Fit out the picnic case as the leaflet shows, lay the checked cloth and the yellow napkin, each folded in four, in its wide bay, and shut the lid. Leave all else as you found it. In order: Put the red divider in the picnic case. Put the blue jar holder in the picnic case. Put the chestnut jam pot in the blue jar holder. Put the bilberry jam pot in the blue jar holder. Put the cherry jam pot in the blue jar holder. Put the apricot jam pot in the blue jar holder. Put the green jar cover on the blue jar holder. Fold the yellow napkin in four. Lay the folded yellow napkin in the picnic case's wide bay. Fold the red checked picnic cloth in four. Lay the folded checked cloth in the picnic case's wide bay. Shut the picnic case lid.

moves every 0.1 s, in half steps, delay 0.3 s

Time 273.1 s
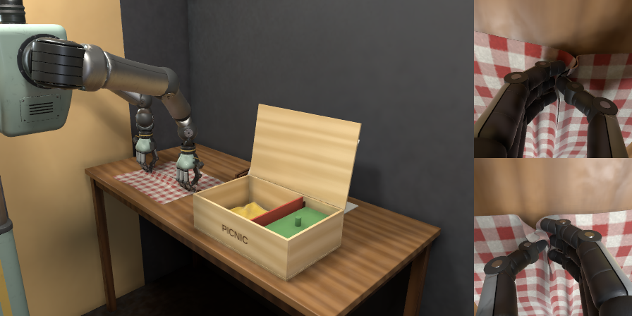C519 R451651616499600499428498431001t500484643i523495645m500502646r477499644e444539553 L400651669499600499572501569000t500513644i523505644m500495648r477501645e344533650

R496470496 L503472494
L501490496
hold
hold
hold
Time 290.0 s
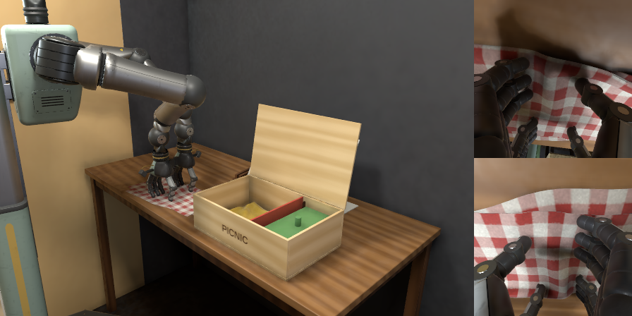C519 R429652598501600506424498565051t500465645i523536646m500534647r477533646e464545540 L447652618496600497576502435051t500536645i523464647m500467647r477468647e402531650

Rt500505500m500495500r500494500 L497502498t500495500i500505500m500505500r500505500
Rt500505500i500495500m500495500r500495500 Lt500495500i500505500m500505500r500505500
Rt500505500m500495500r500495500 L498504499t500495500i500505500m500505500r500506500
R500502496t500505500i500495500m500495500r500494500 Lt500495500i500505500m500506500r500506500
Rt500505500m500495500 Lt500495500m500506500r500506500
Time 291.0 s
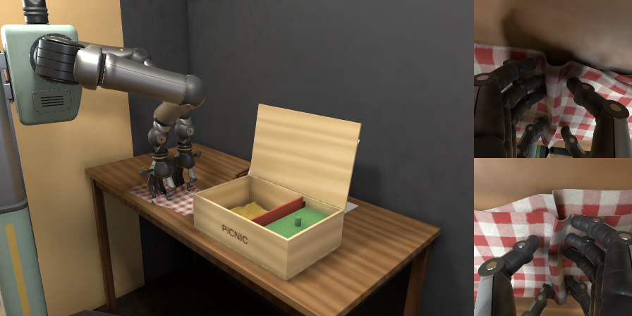C519 R429652598502600505424498565029t500476645i523529646m500523647r477519647e464545540 L447652618496600497576501435028t500525645i523473646m500479647r477483647e402531650

Rt500505500m500494500r500494500 Lt500496500r500504500
Rt500505500i500495500m500494500r500494500 Lt500496500i500504500m500504500r500504500
Rt500505500m500494499r500494499 Lt500496500i500505500m500505500r500505500
Rt500505500i500496501m500494500r500494500 L498502499t500495500m500506500r500505500
Rt500505500i500496501m500494500r500494500 Li500504500r500505500
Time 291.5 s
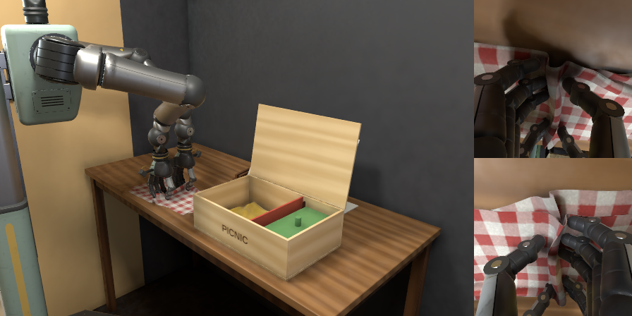C519 R429652598502600505424498565017t500482645i523525646m500517647r477511647e464545540 L447652618496600497576502435016t500520645i523477646m500486647r477490647e402531650

Rt500505500m500494500r500494500 L498504499t500495500i500504500m500506500r500505500
Rt500505500i500495500m500494499r500494499 Lt500495500i500504501m500506500r500505500
Rt500506500i500495500m500493499 Lt500495500i500504501m500506500
Ri500495500m500494499 Lt500495500i500504501m500506500
Rt500502499i500496500m500494499 L498504499t500497499i500505500m500501499
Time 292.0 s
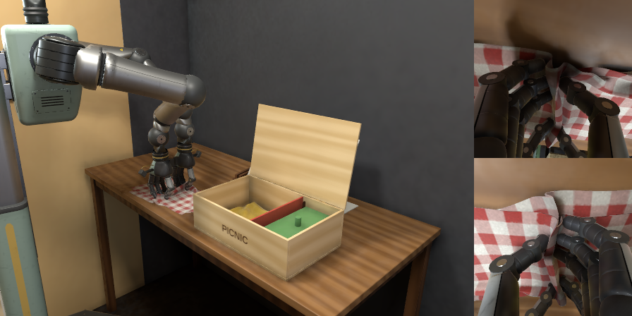C519 R429652598502600505424498565005t500488645i523520647m500510647r477504647e464545540 L447652618496600497576501435005t500515645i523483646m500492647r477496647e402531650

R499504497t500501499i500495500m500493499 Lt500499499i500506500m500501499
Ri500495500m500498499 L498504499i500506499
Ri500495500 Li500505500
Ri500495500 Li500505500
Ri500495500 Li500505500
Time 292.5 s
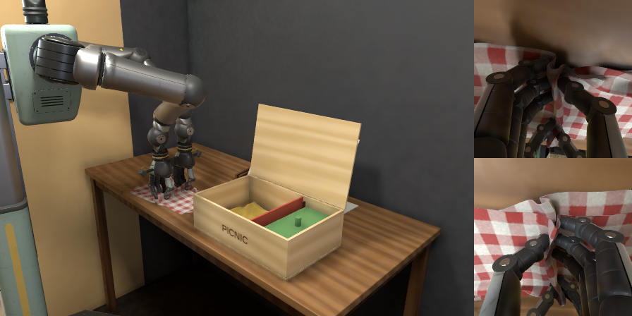C519 R429652598502600505424498565001t500488646i523515647m500507648r477503647e464545541 L447652618496600497576502435003t500514645i523489647m500493647r477498647e402531650

Ri500495500 Lt500499500i500505500
Ri500495500 Li500505500
Ri500495500 Li500505500
Ri500499500 Li500505500
Rt500508497i500498499m500496498r500496498 Lt500494498i500502499m500504499r500504499
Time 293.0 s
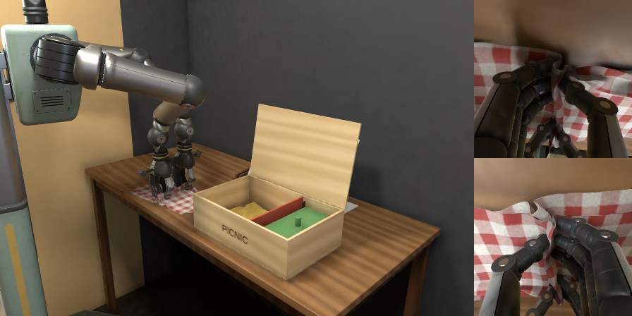C519 R429652598502600505424498565002t500488646i523510647m500508647r477502647e464545541 L447652618496600497576502435004t500515645i523494647m500493647r477498647e401531650

Rt500512495i500496498m500493497r500493497 Lt500489495i500503497m500507497r500507497
Rt500515493i500494497m500492496r500492496 Lt500485494i500505497m500508497r500508496
hold
hold
Ri500497499m500491497
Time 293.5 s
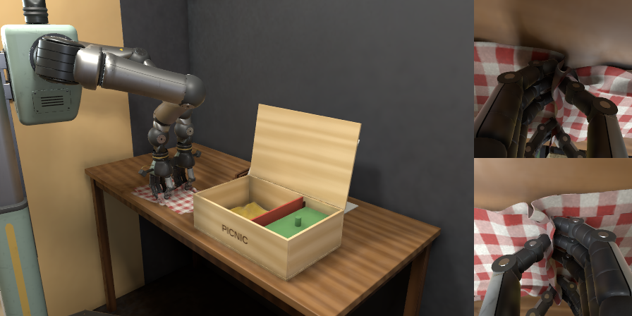C519 R430652598502600505424498565001t500489645i523508646m500508647r477501647e464545541 L447652618496600497576501435002t500514645i523498646m500494647r477500647e401531650

hold
hold
R498480496501500498500 L497480501499500502500
R499460497502500497500 L496460500496500502500
R500452500504500498500 L497450501495500504500m500509496
R498456499504500498500 L497454498495500504500
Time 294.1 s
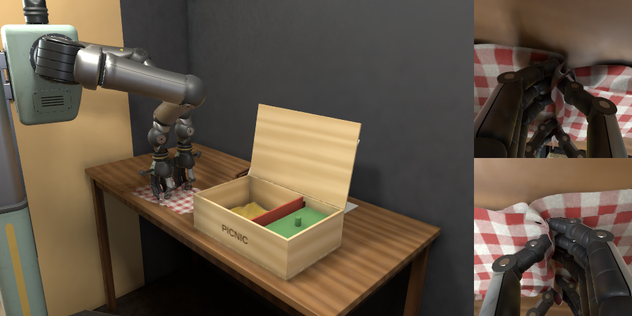C519 R430650598503600506424499565001t500491645i523505645m500509647r477500646e464544540 L447650617495600497576502435001t500512645i523499645m500493647r477501646e401530650

R498472499 L499472497
R498490499r500495498 L498490499
hold
hold
hold
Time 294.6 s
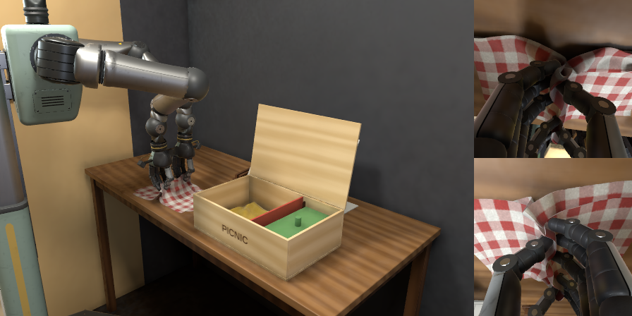C519 R430642598505600508423498564000t500491645i523504644m500509647r477499645e466539539 L446642617493600494576501435001t500512645i523500645m500493648r477502646e400525653

R497468498 L498468499500498500500
R497432498e507454504 L498432499
R497406501501500498500e508418510 L498406499500498500500
R497394501e506390513 L498394499
R501388498498498499500 L498386499500496500500
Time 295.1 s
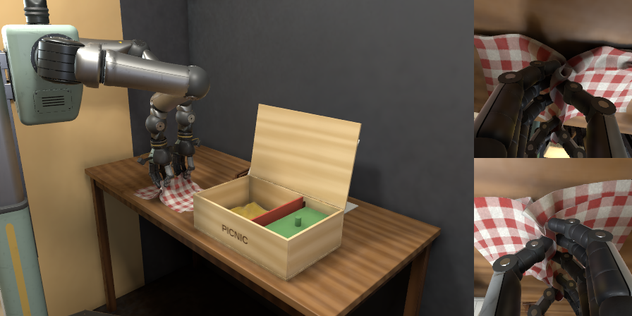C519 R430635598505600508423498564000t500491645i523504644m500509647r477499646e467534539 L447635617493600494576501435001t500512645i523500645m500493648r477502646e400520654

R504386493498494499500e500388488 L496386495499492502500
R508384486500486500500e494376475 L498382492499484502500
R510388480499480502500 L497386489499478502500
R511390478499476502500e492408448 L497388486500476500500
R515386479499476502500e485402444 L498382487500476500500e480426490
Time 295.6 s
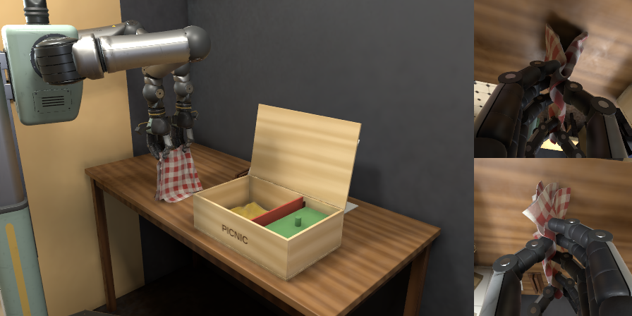C519 R431605597506599509420499559000t500491645i523503644m500509648r477498645e468503537 L447605617494600493581501441001t500512645i523500645m500493648r477502646e394502658

R514388476499476502500e483418439 L497384486499474502500e478418482
R514396473499474502500 L494392482499472502500e477422477
R526428464500460500500 L493426477500460500500e483448482
R536464456499446502500 L491466469502446501500
R542490453499440502500 L491490462499438502500
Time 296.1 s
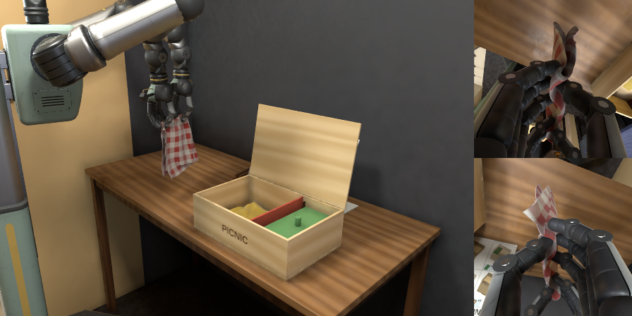C519 R435575590503600509408499539000t500491645i523503644m500509648r477498645e464480521 L446575613495600492592501461001t500511644i523500645m500493648r477502646e387482657

R546498455499438502500 L492498460499436502500
R543500456499436502500 L489500456500436500500e511512497
R541498459500436500500 L488498451500436500500e509494485
R538498460500436500500 L487496448500436500500e510492480
R534498467500442500500 L488498451500442500500e515502483
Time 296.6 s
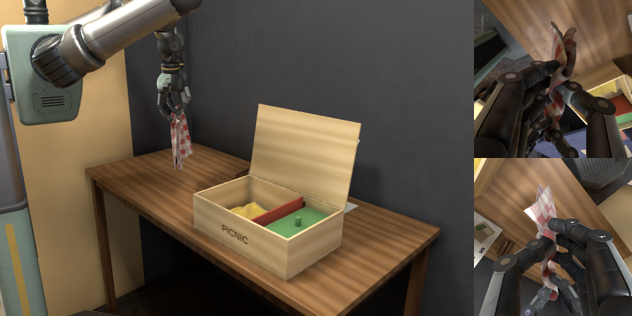C519 R447571578497600509401498484000t500491644i523503644m500510648r477498645e466481502 L444571603500600491599502517001t500511644i523500645m500493648r477502646e388482656

R521498480500464500500 L493500470498464499500
R508500495m500489496
L497500505500498500500
L495498504
hold
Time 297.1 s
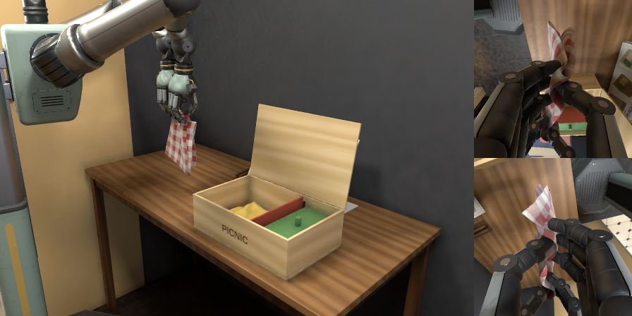C519 R455571571493600507415498447000t500492644i523503644m500510648r477498645e466481494 L443571593504600491584502553001t500511644i523500645m500493648r477502646e390482653

hold
hold
hold
hold
hold
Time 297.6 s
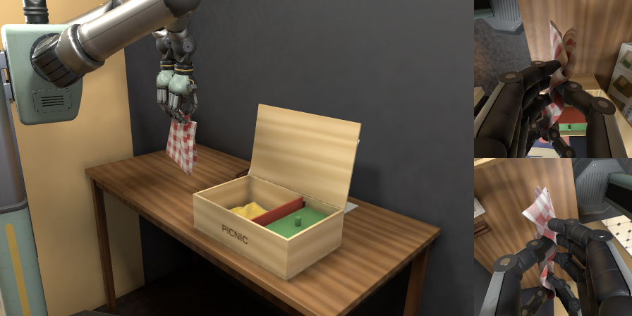C519 R455571571494600507415499447000t500492644i523503644m500510648r477498645e466481494 L442571593504600491584502554001t500511644i523500645m500493648r477501646e390481653

hold
hold
hold
hold
hold
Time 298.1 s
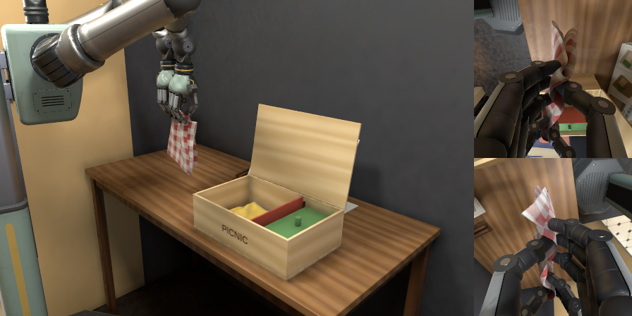C519 R455571572494600507415499447000t500492644i523503644m500510648r477498645e466481494 L442571593504600491584502554001t500511644i523500645m500493648r477501646e390481653

hold
hold
hold
hold
hold
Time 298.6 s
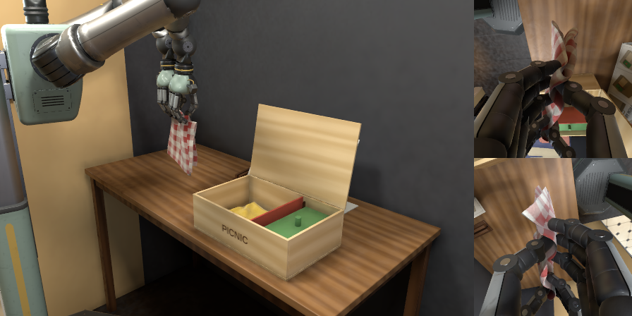C519 R455571572494600507415499447000t500492644i523503644m500510648r477498645e466481494 L442571593504600491584502554001t500511644i523500645m500493648r477501646e390481653

hold
hold
B500498501
B500491503
B499482505
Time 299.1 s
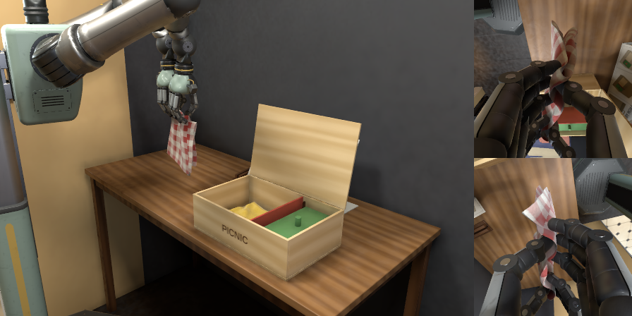C519 R455571572494600507415499447000t500492644i523503644m500510648r477498645e466481494 L442571593504600491584502554001t500511644i523500645m500493648r477501646e390481653

L500498496 B499473507
B499465510
B499457512
B499451514
B499446516
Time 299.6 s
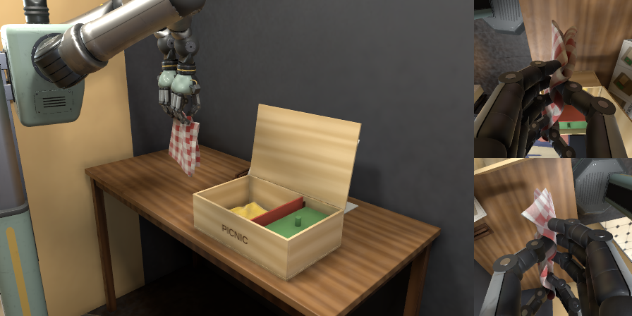C519 R460571563494600507417499445000t500492644i523503644m500510648r477498645e472481487 L448571585504600491583502556001t500511644i523500645m500493648r477501646e393481644

B498442517
B498439517
B499437518
B499436518
B498437518
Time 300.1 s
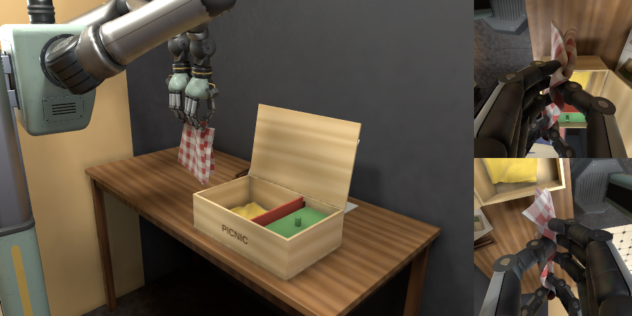C519 R474571546493600507420499440000t500492644i523503644m500510648r477498645e491481470 L460571566504600492580502560001t500511644i523500645m500493648r477501646e403481621

B498439517
B499442517
B499447516
B499453513
B499460511
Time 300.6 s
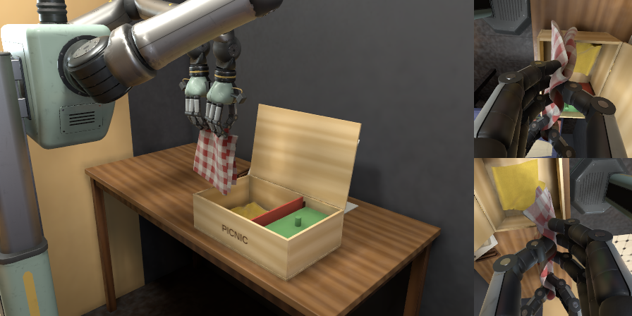C519 R491571525493600506424499435000t500492644i523503644m500510648r477498645e514481451 L476571545505600492575502566001t500511644i523500645m500493648r477501646e415481596

B499466510
B499475508
B499484505
B500493502
hold
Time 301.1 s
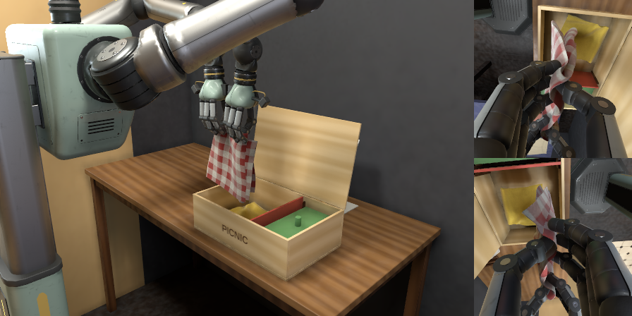C519 R503571513492600506427499432000t500492644i523503644m500510648r477498645e528481440 L487571532505600492573502569001t500511644i523500645m500493648r477501646e423481581

hold
R497498500
hold
hold
hold
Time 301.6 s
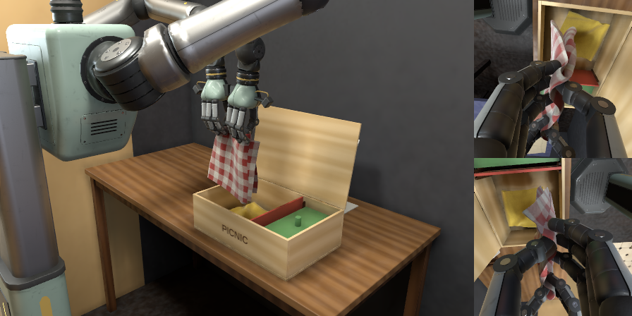C519 R503571514493600506427499431000t500492644i523503644m500510648r477498645e529481440 L487571532505600492572502569001t500511644i523500645m500493648r477501646e424481580

hold
hold
hold
hold
hold
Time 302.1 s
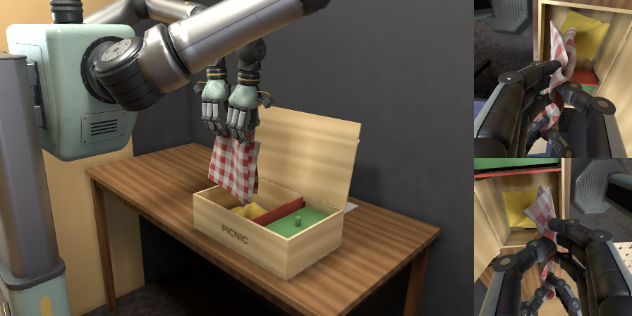C519 R504571513492600506427499431000t500492644i523503644m500510648r477498645e529481439 L487571532505600492572502569001t500511644i523500645m500493648r477501646e424481580

hold
hold
hold
R493528505 L490528505
R491558510500498500500 L486558509
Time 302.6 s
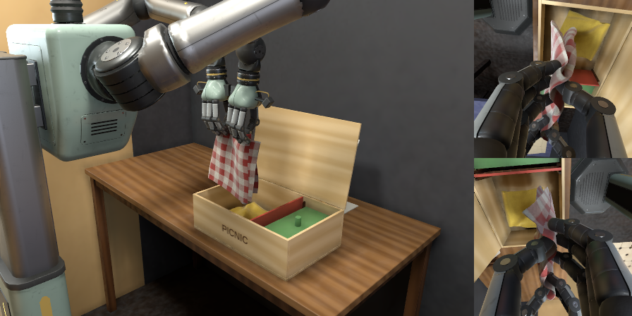C519 R504571513492600506427499431000t500492644i523503644m500510648r477498645e529481439 L487571532505600492572502569001t500511644i523500645m500493648r477501646e424481580

R489576512500496500500 L484574512
R486582509 L481580509
R479580497e510540531 L474580498
R475578486e510536522 L472576486
R485574487503498497500 L481572488503498497500
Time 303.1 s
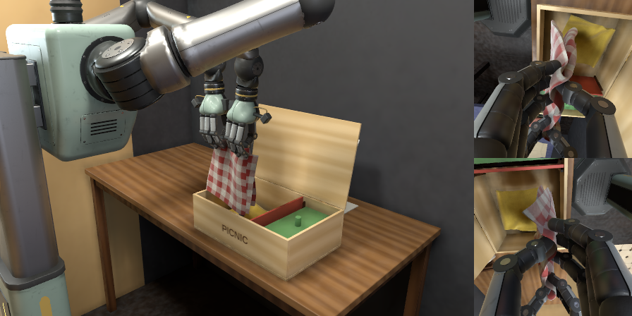C519 R502586515492600506428498430000t500492644i523503644m500510648r477498645e532489446 L485586534505600492572502569001t500511644i523500645m500493648r477501646e426490583

R498574496503498494500 L497572500504498496500
R521568516505500494500 L518568519504500496500
R537564534505500494500 L534564537505500494500e514534497
R543560539507500493500 L540560545505500491500e511532497
R543560539507500493500 L542558546505500491500
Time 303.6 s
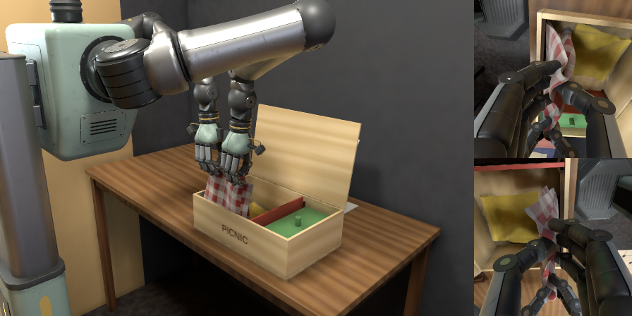C519 R502607516495600509429502430000t500492644i523503644m500510648r477498645e534500451 L484608534507600494572499569001t500511644i523500645m500493648r477501646e430503584

R541558538507500493500 L540556542507500493500
R544560538507500493500 L540556542508500491500
R544560538507500493500 L542556543508500491500
R544560538508500491500 L542558543507500493500
R544558538508500491500e495552523 L540558545507498493500
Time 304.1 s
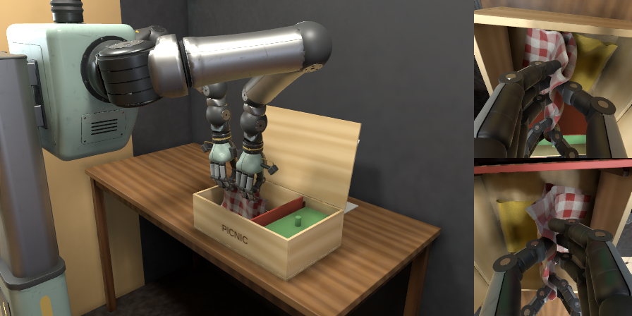C519 R513622527500599513429509430000t500492644i523503644m500510648r477498645e535510459 L495623545513599499572491569001t500511644i523500645m500493648r477501646e434512582

R543556536507500493500 L539556544508498491500
R535548530504500493500 L534546537507500493500
R528538523504500493500 L527534530505500494500
R516522512 L512518519
hold
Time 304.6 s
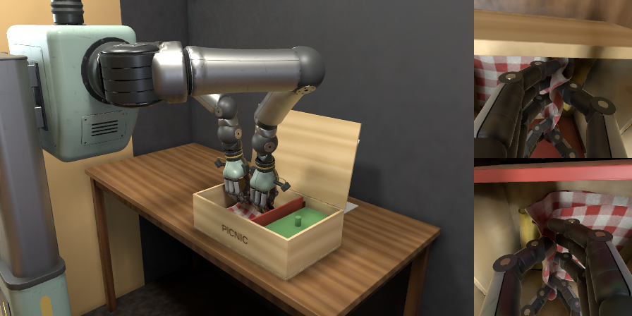C519 R524638538506598519430517431000t500492644i523503644m500510648r477498645e533522465 L507638555519598505571483568001t500511644i523500645m500493648r477501646e438524578

hold
hold
R497498500500500500500 L497498500500500500500
hold
hold
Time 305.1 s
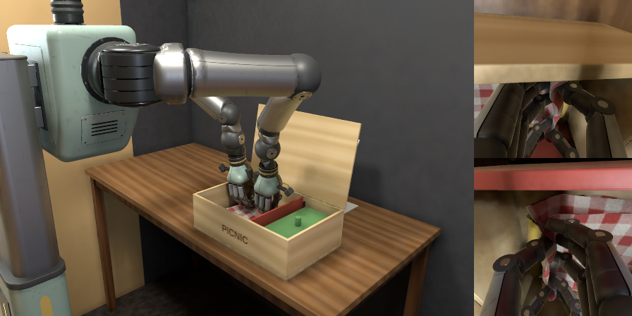C519 R526641540508598520430520431000t500492644i523503644m500510648r477498645e532524467 L509641557521598506571481568001t500511644i523500645m500493648r477501646e438526577

hold
R497498500 L497498500
hold
hold
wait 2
Rt500509495i500501500m500491496r500499498 Lt500491496i500500499m500508497r500503498
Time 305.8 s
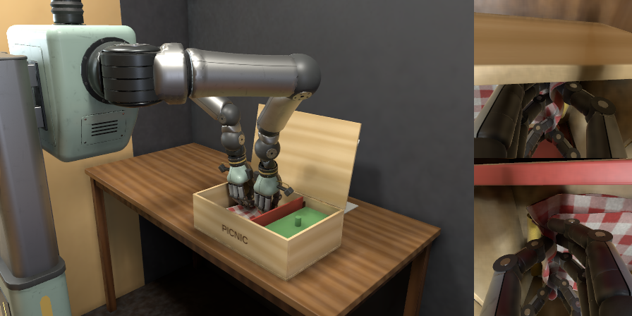C519 R526641540507598520430519431000t500492644i523503644m500510648r477498645e532524467 L509641557520598506571481568001t500511644i523500645m500493648r477501646e439526577

Rt500501498i500506501m500498497r500507500 Lt500497498i500493501m500501498r500494500
Rt500493500i500511502m500504498r500516501 Lt500504500i500486502m500494499r500486501
Rt500490501i500512502m500506499r500517502 Lt500507501i500485502m500492499r500484501
Rt500489502m500507500r500514502 Lt500508501m500491499r500486500
Rt500494501m500504501r500507501 Lt500505501m500495500r500493500
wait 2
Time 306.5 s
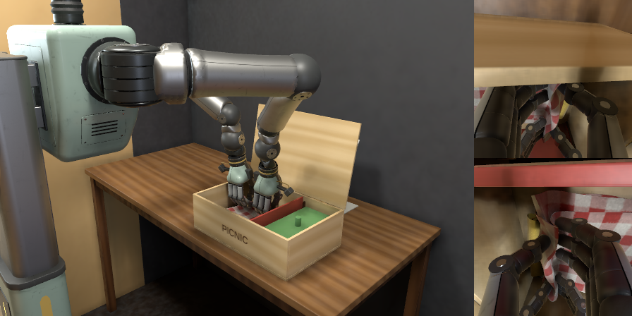C519 R526641540507598520430519431012t500485645i523514646m500514646r477514647e532524467 L509641557520598506571481568012t500516645i523487646m500486646r477487647e438526577

R497482494 L496482499
R498460487 L490456499
R496444483500502500500 L486438498
R491436483497502503500 L481432494497500503500
R485426481490502508500 L477422490492500512500
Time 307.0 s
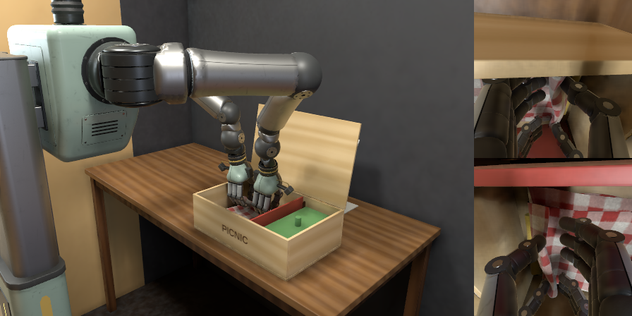C519 R526637539507598520430519431016t500482645i523516646m500516647r477516647e533522465 L508637557521598506571481568016t500518645i523484647m500484646r477484646e437523579

R479414478481504515500 L470412486484500523500
R483402477480504517500t500496500i500504501m500504500r500504500e492440506 L443420497484500523500
R493386480482504514500t500493500i500507501m500507500r500507500e490432499 L410440515491500516500e452454540
R502378486488502508500t500490500i500510500m500510500r500510500e490432491 L387462532498500509500e430464556
R508376488492502503500t500488500i500511500m500512500r500512500e487434488 L379476541500500506500e418474560
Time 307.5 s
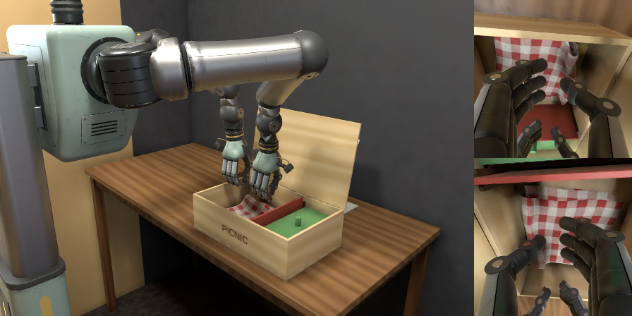C519 R523616533499600510428506431017t500482645i523517646m500517647r477517647e534509461 L500616555508600498572496569016t500518645i523484647m500484646r477484646e433510583

R514376491t500487500i500512500m500512500r500512500e485436487 L377482545e408478557
R515376492496500502500t500487500i500512500m500512500r500512500e476426491 L379484544500500503500e405480551
R521376492494500500500t500487500i500513500m500512500r500512500e467416497 L379484544502500504500e400482544
R524376495t500487500i500513500m500512500r500512500e455410505 L379484544e394486539
R530382509496500499500t500487500i500513500m500513500r500513500e451422521 L379484544503500503500e388490531
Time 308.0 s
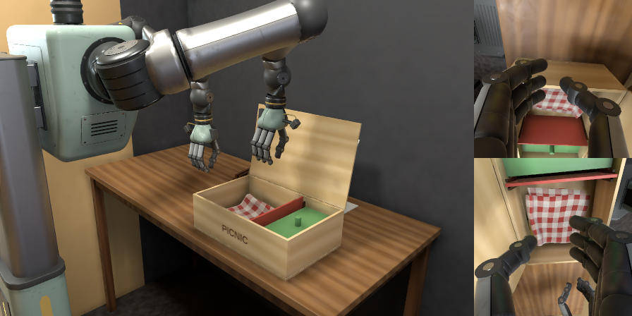C519 R526583529496600503427499432047t500467645i523532647m500532647r477532647e530489456 L468609566504600497573499569016t500518645i523484647m500484646r477484646e408501599

R542392525494500500500t500487500i500512500m500512500r500512500e444436549 L379484544503500503500e384494524
R556410540t500487500i500512500m500512500r500512500e438452576 L386486542502500504500e383498515
R563432552497500500500t500487499i500512499m500512499r500512499e439478596 L397488539e391502506
R559452551t500487499i500512499m500512499r500512499 L415488531502500504500
R547466543t500486499i500512499m500512499r500512499 L433490523
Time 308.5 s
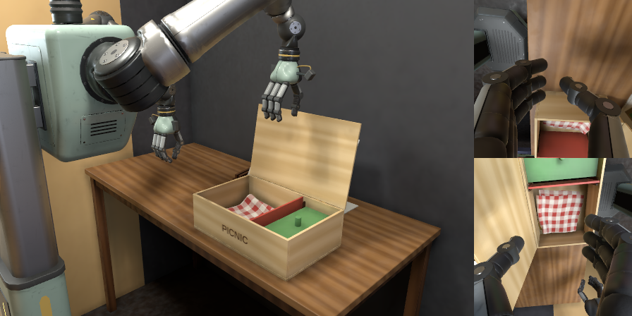C519 R537553533496600498427496432082t500450645i523550647m500550647r477550647e516469463 L436605578502600499573499569016t500518645i523484647m500484646r477484646e376499606

R531480525500500497500t500488500i500511500m500512500r500512500 L459494512
Rm500508500r500508500 L482496502
Rt500495500
R501500493
hold
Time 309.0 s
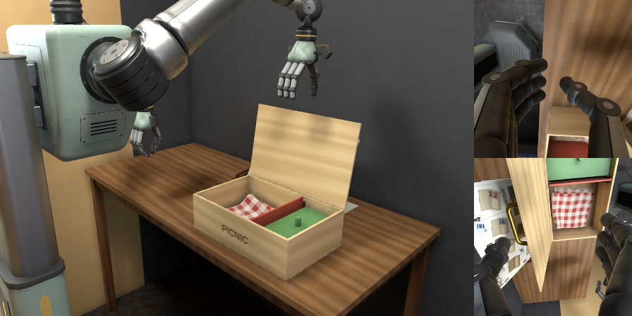C519 R547545544496600497427495432117t500433645i523567646m500567647r477567647e506471481 L421604584501600500573500569016t500518645i523484647m500484646r477484646e358501606

hold
hold
R497500494 L500498497
R497500492 L500498494
L501498493
